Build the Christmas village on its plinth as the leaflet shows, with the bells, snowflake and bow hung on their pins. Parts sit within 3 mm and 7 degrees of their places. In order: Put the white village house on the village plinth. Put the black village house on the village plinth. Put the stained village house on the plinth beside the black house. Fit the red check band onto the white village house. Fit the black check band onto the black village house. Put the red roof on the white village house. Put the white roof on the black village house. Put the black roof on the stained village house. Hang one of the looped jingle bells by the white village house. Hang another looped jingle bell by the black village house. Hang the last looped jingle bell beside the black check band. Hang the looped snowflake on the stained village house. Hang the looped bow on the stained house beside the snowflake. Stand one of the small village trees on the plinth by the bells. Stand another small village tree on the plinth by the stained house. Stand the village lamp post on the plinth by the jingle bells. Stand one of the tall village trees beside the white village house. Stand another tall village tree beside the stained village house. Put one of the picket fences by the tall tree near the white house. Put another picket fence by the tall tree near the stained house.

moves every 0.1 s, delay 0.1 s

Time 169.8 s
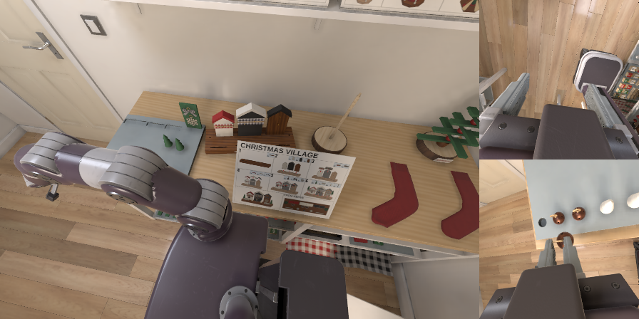C559 R350675338487586550596523486017e411583298 L393659136500600501517499599094e429547162 E420559

hold
hold
hold
hold
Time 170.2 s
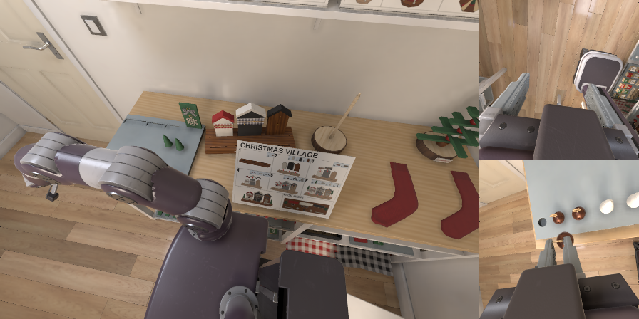C559 R350675338487586550596523486017e411583298 L393659136500600501517499599094e429548162 E420559

R515493506498499500500
R529488513497498500500
R541484519496498499500
R546482522495498499500
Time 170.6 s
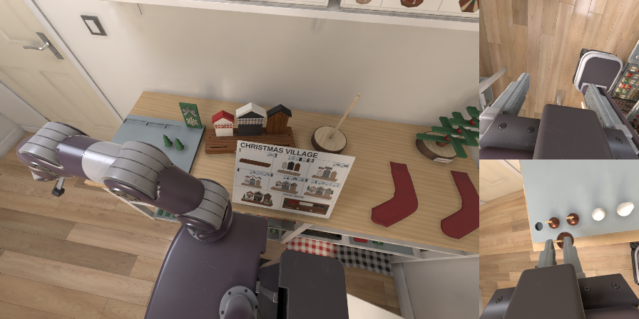C559 R357672342486587547597522487017e415577300 L393659136500600501517499599094e429548162 E420559

R549480523495498499500
R550480523495498498500
R549480523495498498500
R549480523495498498500
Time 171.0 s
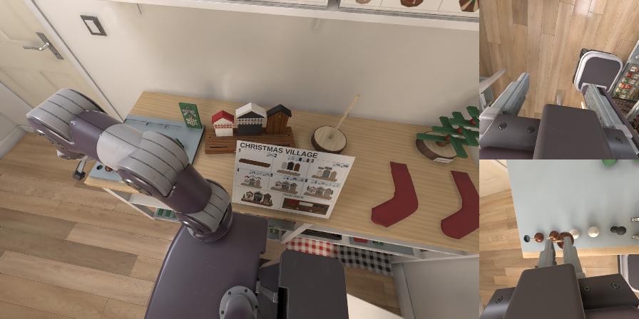C559 R376664351486590540597520489017e427564306 L393659136500600501517499599094e428548162 E420559

R550480523495498498500
R550480523495498498500
R550481522495498498500
R550480522495498498500
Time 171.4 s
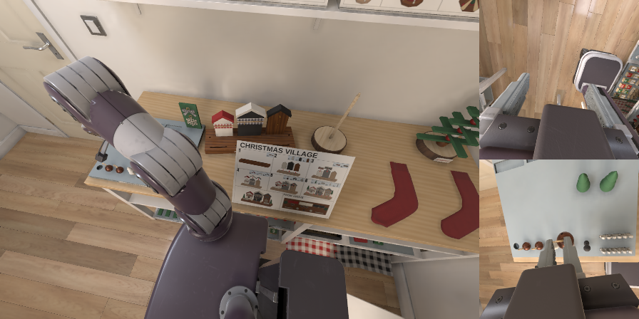C559 R395656360486593533598518491017e441553311 L393659136500600501517499599094e428548162 E420559

R550480523495498498500
R550480523495498497500
R550480523496498497500
R550480523496498498500
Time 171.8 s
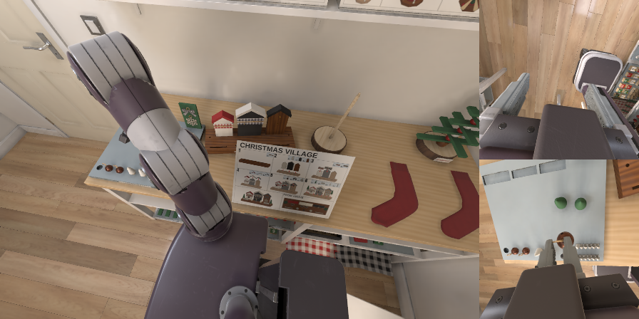C559 R415648370487596526599516493017e453545315 L393659136500600501517499599094e428548162 E420559

R551482522496498498500
R552486522497498498500
R552495521499498499500
R553505520500498499500
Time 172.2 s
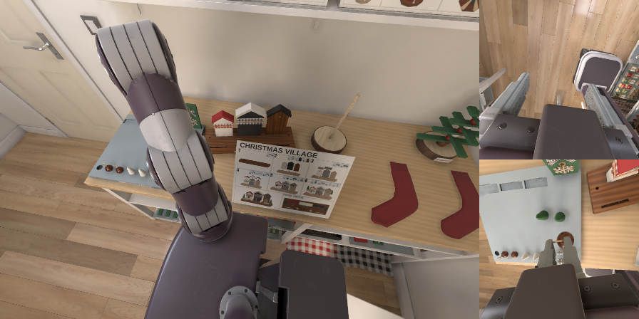C559 R435641379487597522599514496017e464542317 L393659136500600501517499599094e428548162 E420559

R551517517502499500500
R548526515504500501500
R543534511505500502500
R540539509506500503500
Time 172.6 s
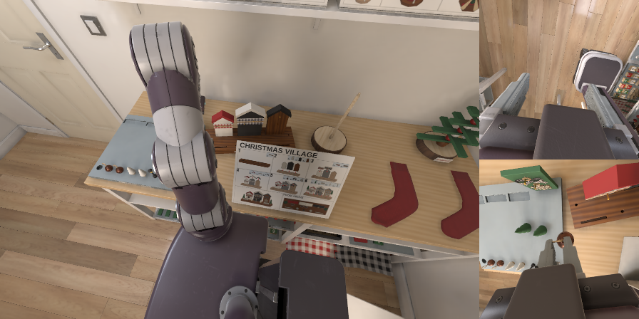C559 R455649386485596524599516498017e472544322 L393659136500600501517499599094e428548162 E420559

R539542508507500503500
R539542507507500502500
R537540506507500502500
R534537507506501503500
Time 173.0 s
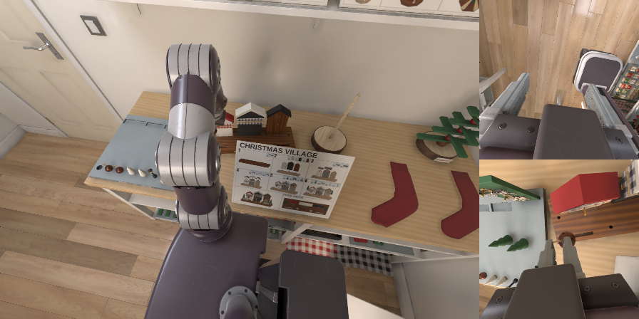C559 R470667389480593532598521500017e480555329 L393659136500600501517499599094e428548162 E420559

R525530510505501502500
R516522511503500501500
R507512508502500500500
hold
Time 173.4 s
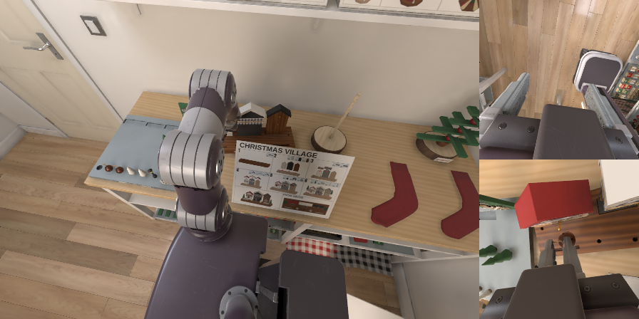C559 R479678393477590537597524501017e486569331 L393659136500600501517499599094e428548162 E420559

hold
hold
hold
hold
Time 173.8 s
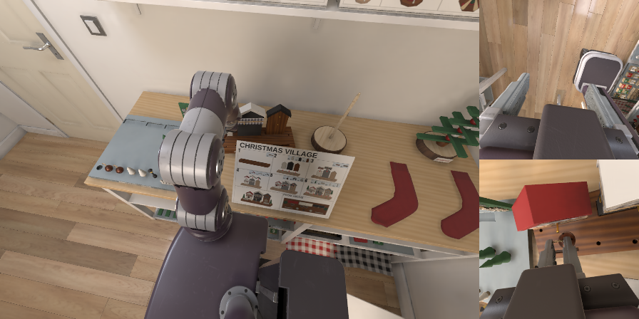C559 R479678394478590538597524501017e487570331 L393659136500600501517499599094e428548162 E420559

hold
R500500500
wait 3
R501500503
R501501506499500500500
R501502508
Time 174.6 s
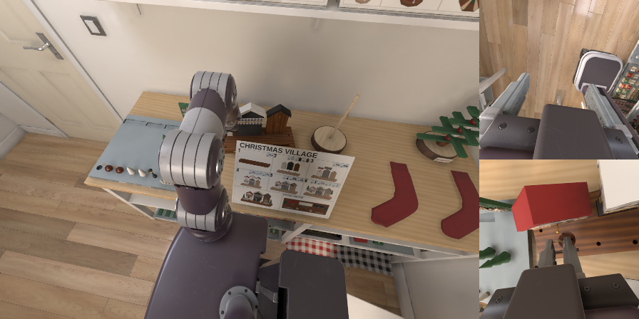C559 R479679394478590538597524501017e487570332 L393659136500600501517499599094e428548162 E420559

R500502508
R500502507
R500502505
R500503502
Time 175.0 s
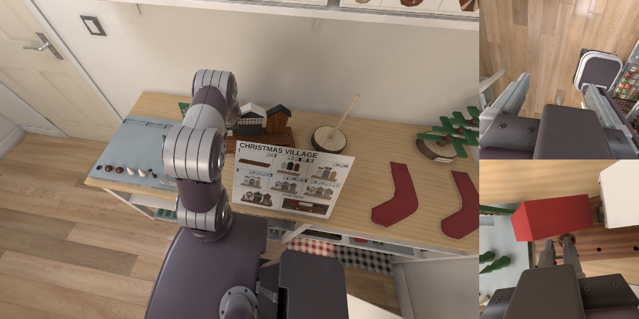C559 R479680398478590537597524501017e487572335 L393659136500600501517499599094e428548162 E420559

R500503501
hold
hold
hold
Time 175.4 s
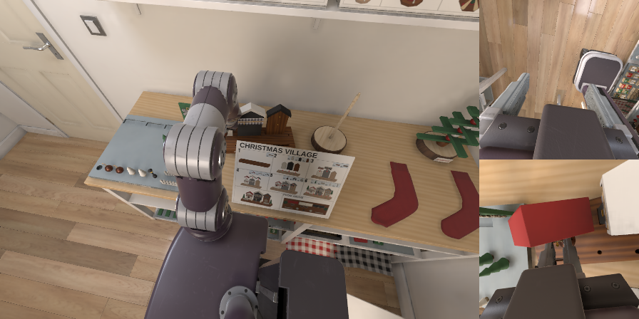C559 R479681398478590537597524501017e487573336 L393659136500600501517499599094e428548162 E420559

hold
R500499499500500500508
hold
hold
hold
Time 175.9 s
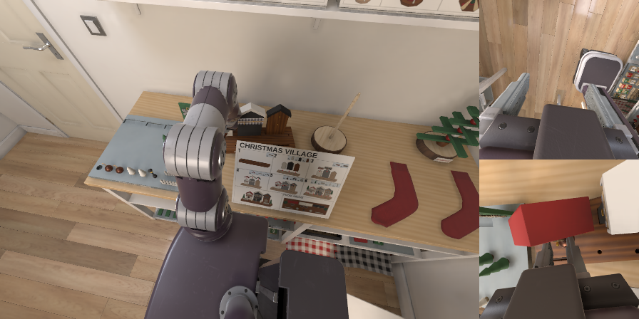C559 R479681398478590537597524501025e487573336 L393659136500600501517499599094e428548162 E420559

hold
hold
R501494493
R500488487
R497481485
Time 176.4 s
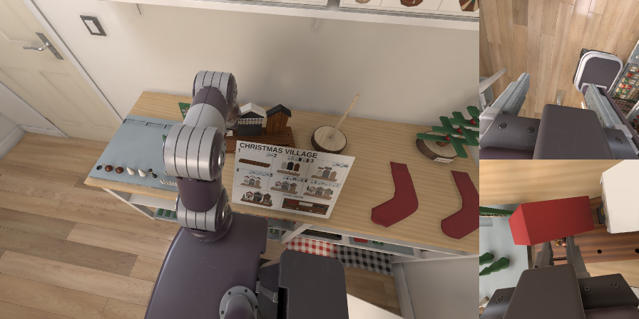C559 R479681397478590537597524501025e487572335 L393659136500600501517499599094e428548162 E420559

R491477486498500500500
R482471490497501499500
R474466492495501499500
R468461493494501498500
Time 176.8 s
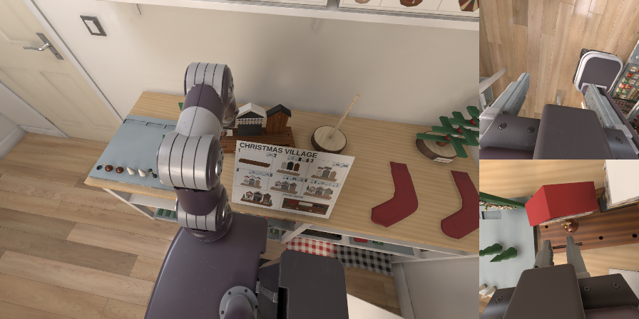C559 R476671392479591536597523500025e484563330 L393659136500600501517499599094e428548162 E420559

R466458492494502498505
R465457492494502498500
R466457491494502498500
R466457491493501497500
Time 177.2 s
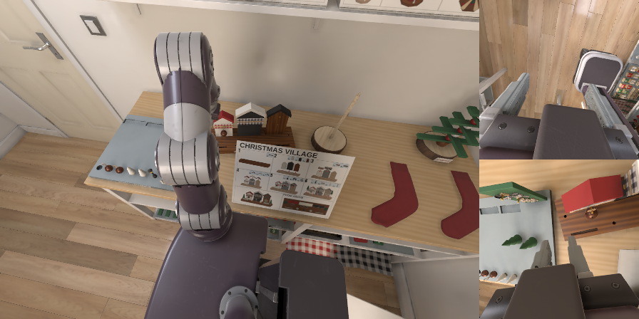C559 R462654389482594529598520496030e476548326 L393659136500600501517499599094e428548162 E420559

R466457491493501497500
R464459491493502497500
R461462490494502498500
R456472488495502499500
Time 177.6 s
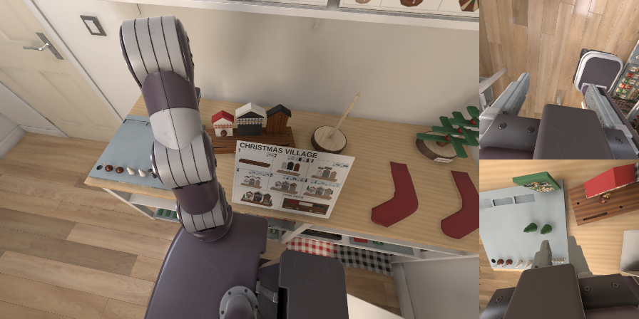C559 R448637385487597521599515492030e470541318 L393659136500600501517499599094e428548162 E420559

R452484485497503500500
R451500484499503501500
R451512483502503502500
R453522483504502504500
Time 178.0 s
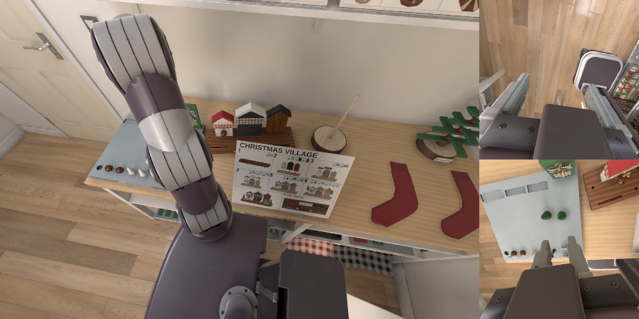C559 R429630380490598518598513487030e463540315 L393659136500600501517499599094e428548162 E420559

R455528483504502505500
R456531483505502505500
R457531484506502505500
R457531483506502505500
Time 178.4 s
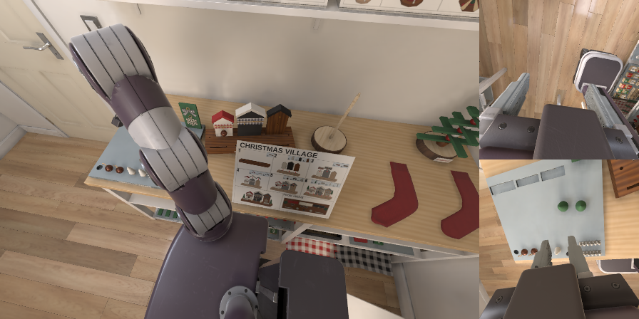C559 R410641373486596524597518485030e454544315 L393659136500600501517499599094e428548162 E420559

R456530484506502506500
R456531483506502506500
R457531483506502506500
R457531483507502506500
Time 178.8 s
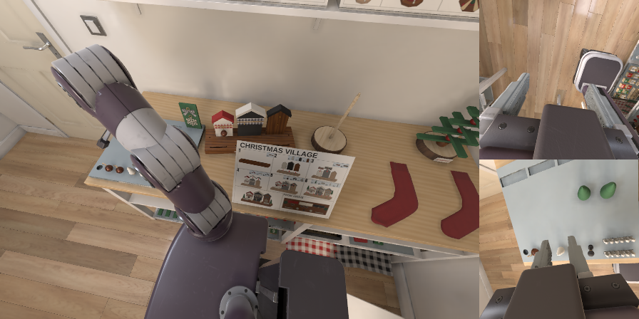C559 R393654366481593533595525483030e442552315 L393659136500600501517499599094e428548162 E420559

R457530483507502506500
R457530483507502506500
R457530484507502506500
R456530484507502507500
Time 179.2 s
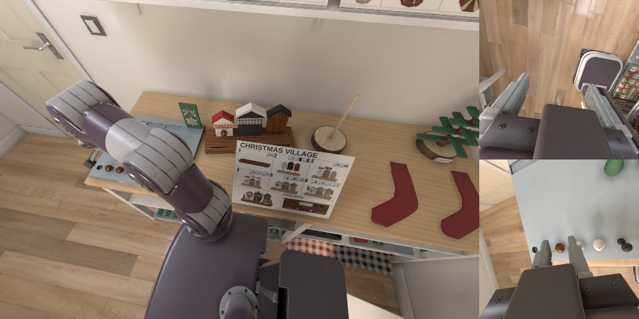C559 R375667359477588542593533483030e430566311 L393659136500600501517499599094e428548162 E420559

R457530484507502507500
R459528484508502506500
R461526485508502506500
R468521488506501505500
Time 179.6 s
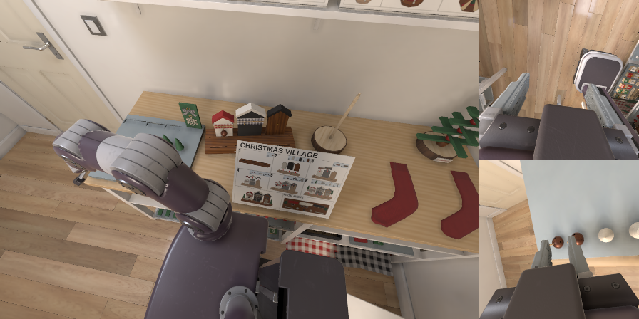C559 R358680353472581552590541483030e421585305 L393659136500600501517499599094e428548162 E420559

R477516491504500504500
R488508495503500503500
R496502498
hold
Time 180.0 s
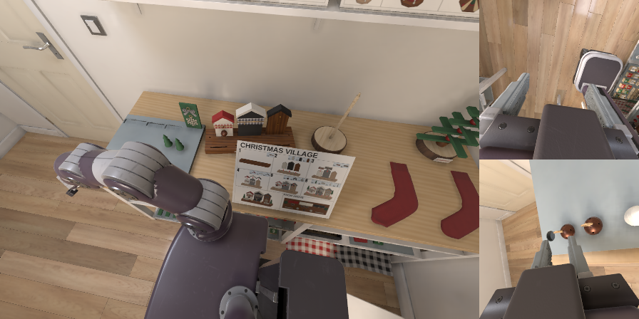C559 R348687349470576557587546485030e416597302 L393659136500600501517499599094e429547162 E420559

R500499500
R500500501
R499505505
R497509509499499499500
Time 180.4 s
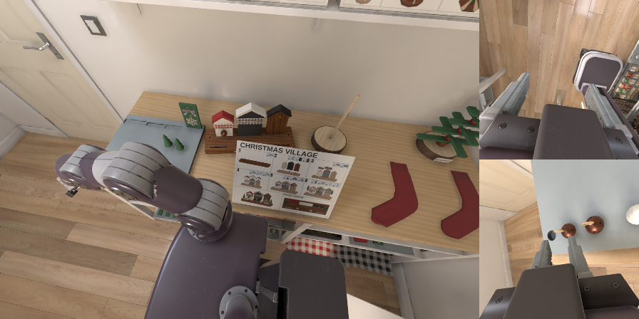C559 R347687349469576558587547485030e415598301 L393659136500600501517499599094e428548162 E420559

R497511510
R497510509
R497509508
R498507506
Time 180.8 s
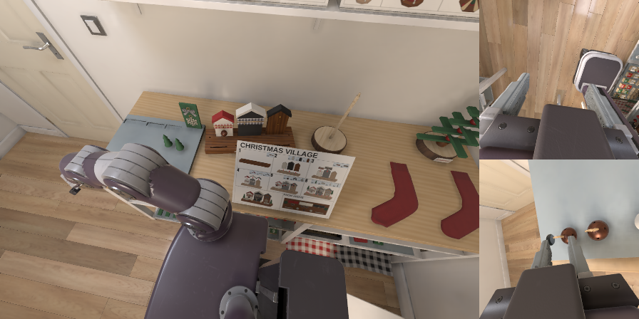C559 R345692352469576557588546486030e414602304 L393659136500600501517499599094e429548162 E420559

R499503504
hold
hold
R501499500500500500485
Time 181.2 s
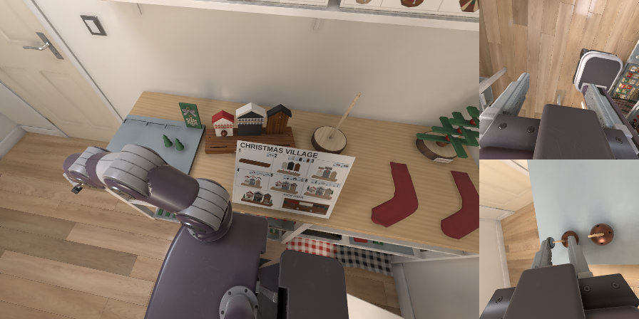C559 R345694354469576557588546486030e413605305 L393659136500600501517499599094e429547162 E420559

hold
hold
hold
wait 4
R502499500
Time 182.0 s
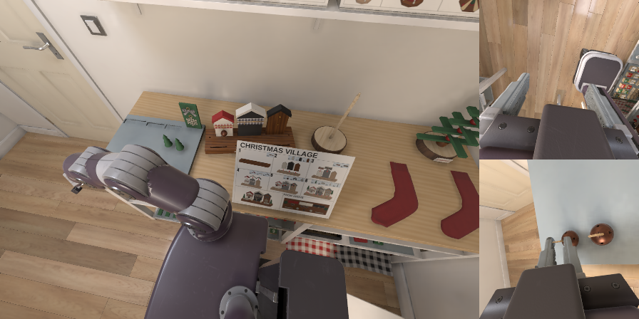C559 R345694354469576557588546486017e413605305 L393659136500600501517499599094e429548162 E420559

hold
hold
hold
R502490500
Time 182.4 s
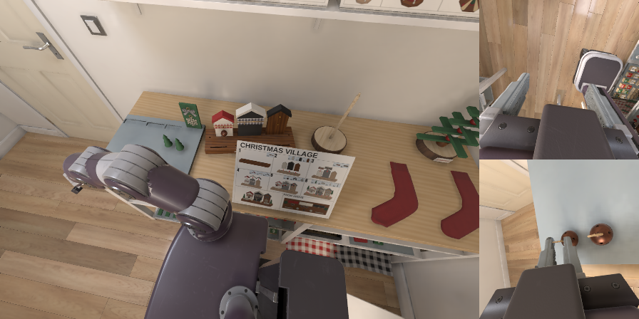C559 R345694354469576557588546486017e413604305 L393659136500600501517499599094e429548162 E420559

R503481501
R510473505499500500500
R518470510497499499500
R525464514496498499500e515455512 Le499501500
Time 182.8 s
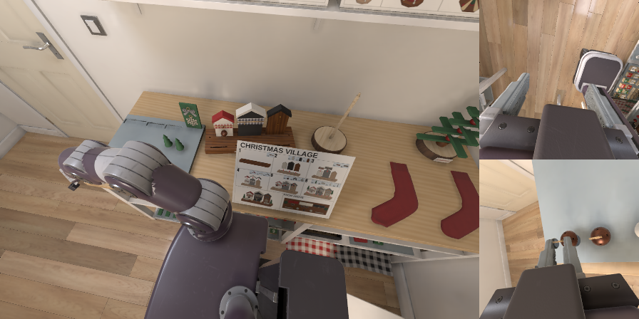C559 R347686355469577556588546485017e415598305 L393659136500600501517499599094e429548162 E420559

R530459517495498498500
R533457517495498498500
R533457517495498498500
R533456518495499497500
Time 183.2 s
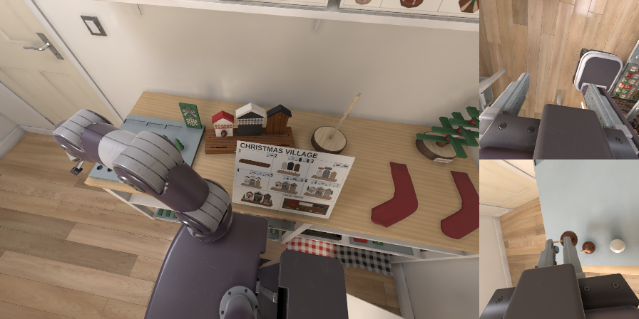C559 R359670362468581550589543486017e423579310 L393659136500600501517499599094e428548162 E420559

R532456518495499497500
R533457518495498497500
R533457517495498497500
R533456517495498497500
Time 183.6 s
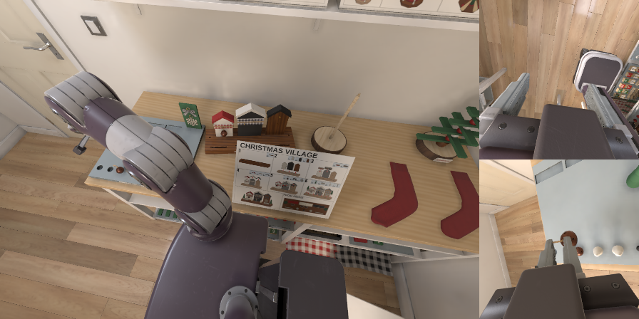C559 R372652369470585543591540485017e433561314 L393659136500600501517499599094e428548162 E420559

R533456517495498497500
R534457518495498497500
R537460517496498498500
R542466517497498498500
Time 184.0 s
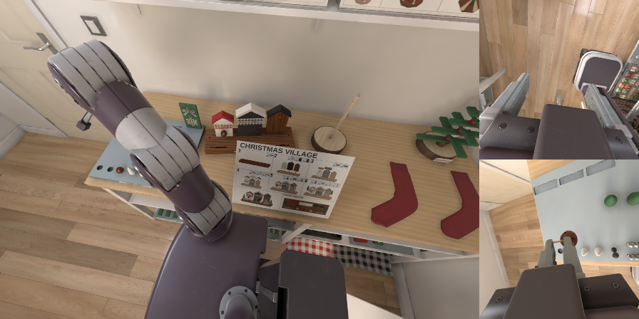C559 R385635376472589537592536485017e444548315 L393659136500600501517499599094e428548162 E420559

R548474516497498498500
R552485514498498499500
R555497512500499500500
R555507509501499501500
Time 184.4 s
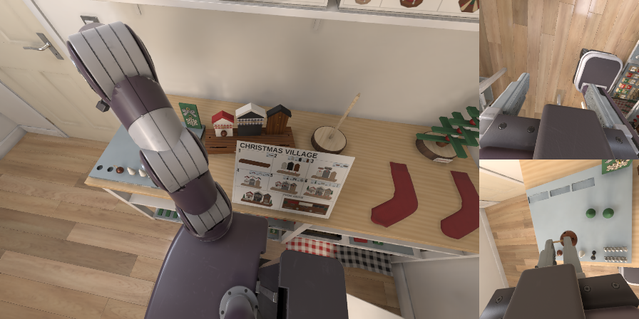C559 R404626383471590533593534487017e456542314 L393659136500600501517499599094e428548162 E420559

R555513507501499501500
R555517506501499501500
R554519506502499501500
R554519506502499501500
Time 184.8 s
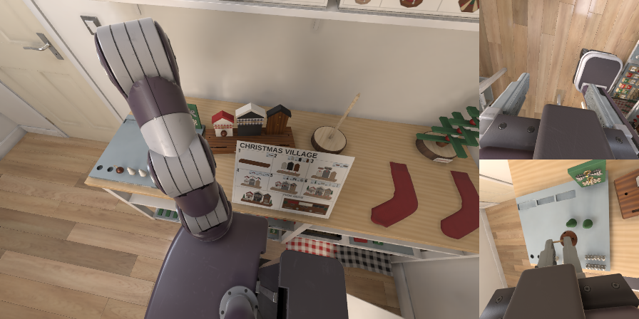C559 R426632386468589534592537489017e466540313 L393659136500600501517499599094e428548162 E420559

R554519506502499501500
R554519505
R554520505501500501500
R554519505501499502500
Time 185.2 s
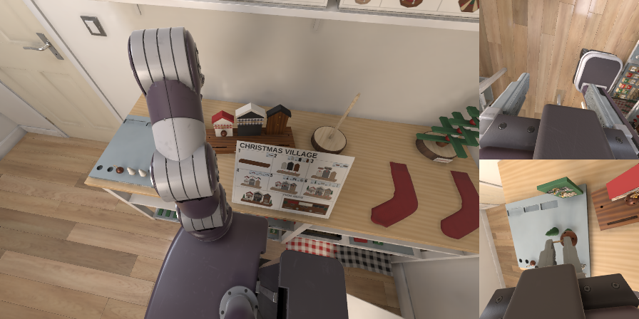C559 R448639388466587535591540491017e474543315 L393659136500600501517499599094e428548162 E420559

R554519506502499502500
R554519506502499501500
R554520505
R554520505501499501500
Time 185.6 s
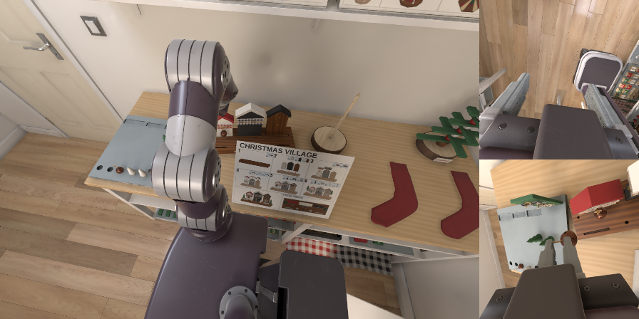C559 R470647390462585537590543494017e484549319 L393659136500600501517499599094e428548162 E420559

R554519506
R553519505501499501500
R552519505502499501500
R546519505502500501500
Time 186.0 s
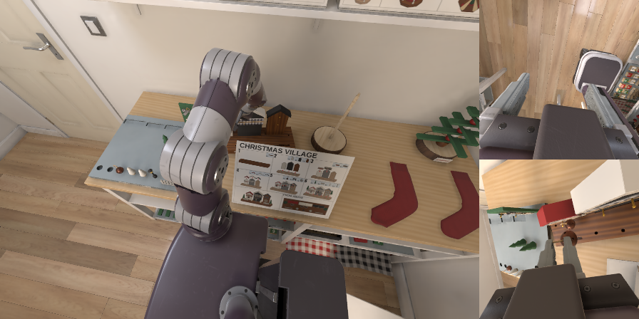C559 R491655392459583537589545496017e495556325 L393659136500600501517499599094e428548162 E420559

R538520504501500501500
R523525504
R511531504
R502532504
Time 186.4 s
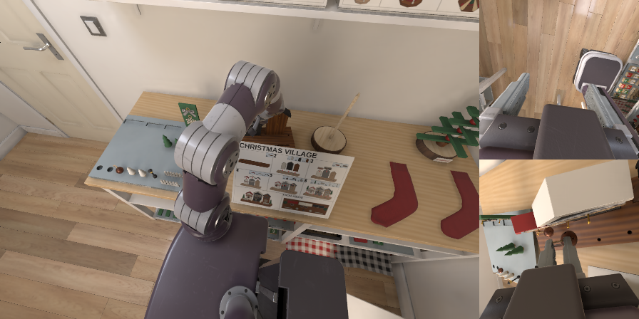C559 R504665394457582538588547497017e506565331 L393659136500600501517499599094e427548162 E420559

R499527503
R498516501
R499506500
hold
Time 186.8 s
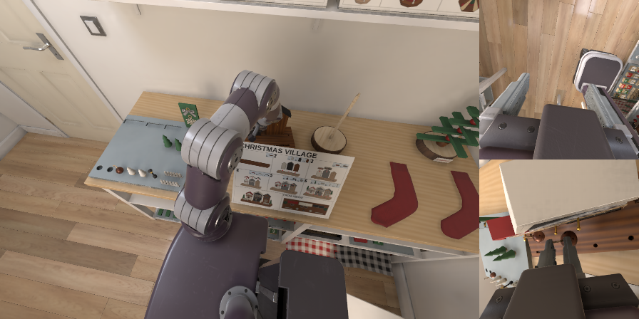C559 R504674395458582538588547497017e508573334 L393659136500600501517499599094e428548162 E420559

hold
hold
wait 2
R499499500
hold
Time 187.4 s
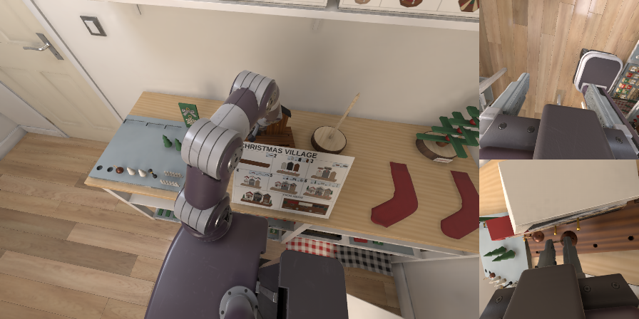C559 R504675395458582538588547497017e508573334 L393659136500600501517499599094e428548162 E420559

hold
hold
R498500503
R497500506
R498500507
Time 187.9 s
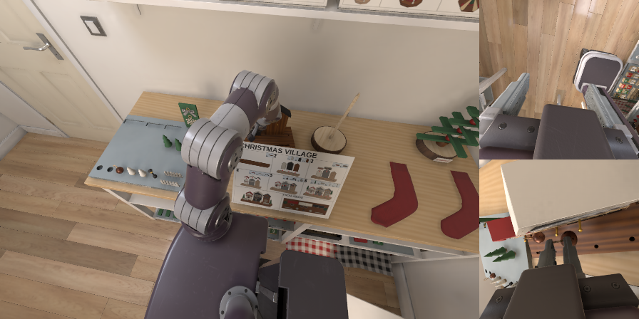C559 R504675396458582538588547497017e508573335 L393659136500600501517499599094e428548162 E420559

R499501507
R499502506
R499503504
R500503502
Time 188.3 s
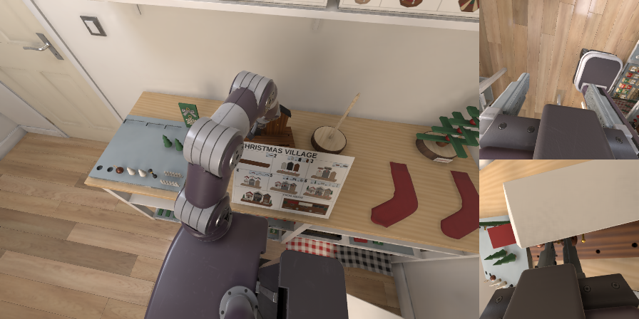C559 R503676399458582538588547497017e507575337 L393659136500600501517499599094e428548162 E420559

R500502501500500500500
R500501500
hold
hold
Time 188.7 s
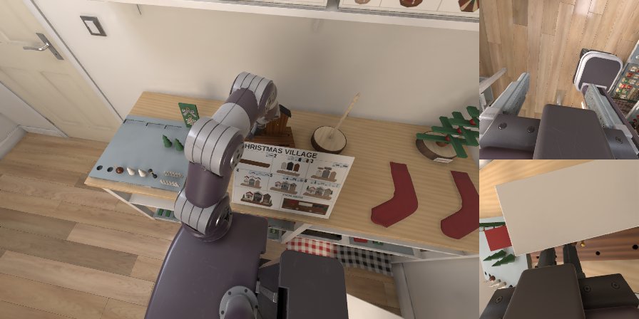C559 R503677399458582538588547497017e507576337 L393659136500600501517499599094e428548162 E420559

R500500499500500500508
hold
hold
R500499500
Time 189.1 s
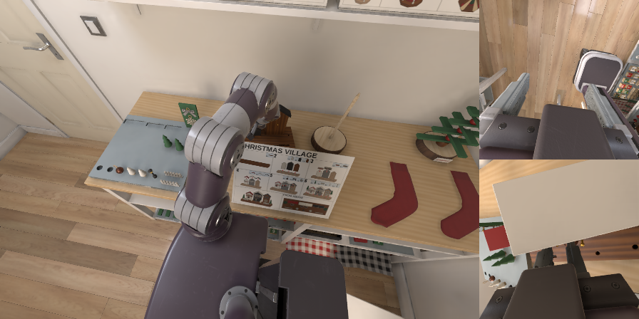C559 R503677399458582537588547497025e508576337 L393659136500600501517499599094e428548162 E420559

hold
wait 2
R499493493
R499485487
R500476487
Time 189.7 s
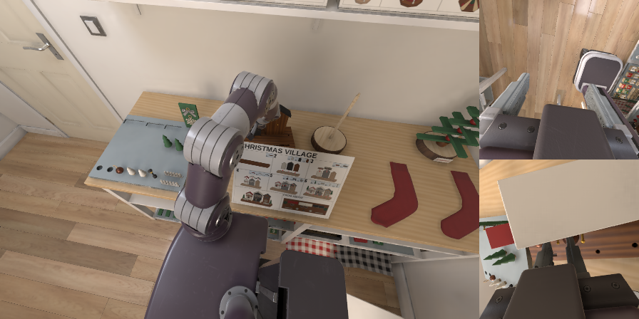C559 R503675398458582538588547497025e507575336 L393659136500600501517499599094e428548162 E420559

R499470490
R493468491499500499500
R486469491498500498500
R473475488497501495500
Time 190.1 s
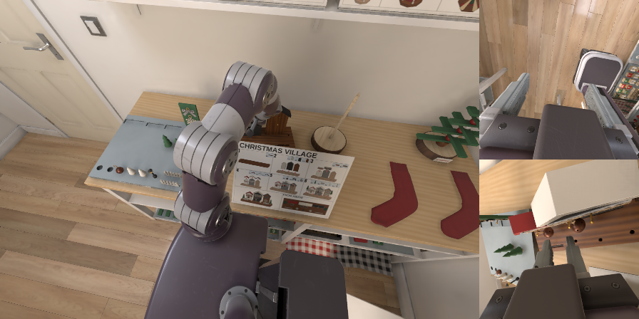C559 R502664394459583538589546496025e505566331 L393659136500600501517499599094e427548162 E420559

R462480485496502493505
R454483482496502492500
R451483481495502491500
R450483480494502491500
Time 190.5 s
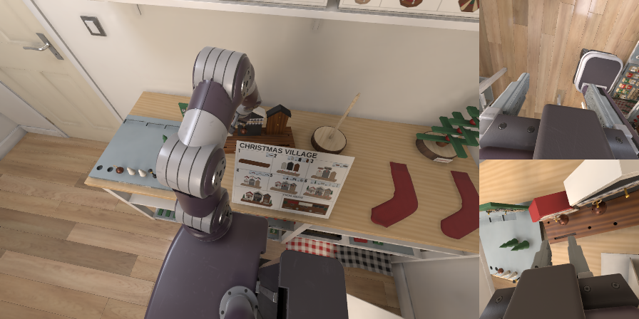C559 R487655387469589535593536492030e493554323 L393659136500600501517499599094e428548162 E420559

R450482481494502492500
R450482481494502493500
R450483480493502494500
R450483480493502494500
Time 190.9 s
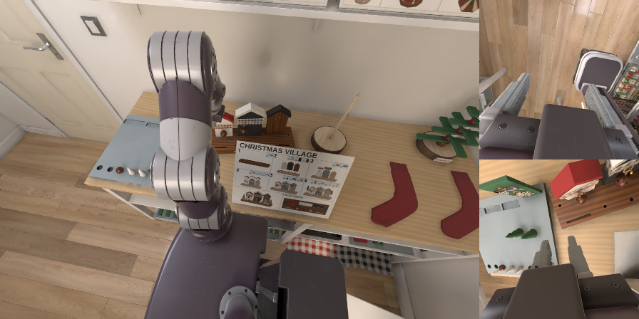C559 R466648379482594528596523486030e480544316 L393659136500600501517499599094e428548162 E420559

R449483480492502494500
R449483480492501495500
R449485480493501496500
R448491480495501497500
